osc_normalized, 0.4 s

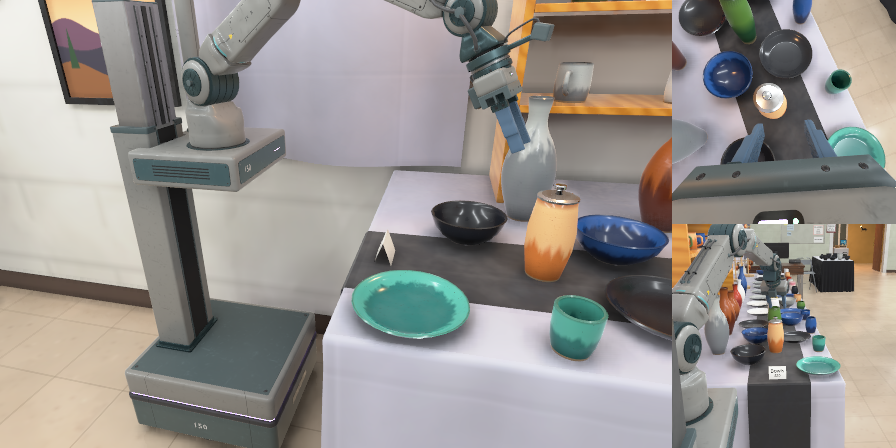R 770 -259 254, 45 -14 -88, -28 -96 2, 55. Camera 645 -1016 420, -23 88 -41, 97 24 -1

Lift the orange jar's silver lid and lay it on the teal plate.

[0.202, 0.097, -0.025, 0.005, -0.046, -0.022, 0.00]
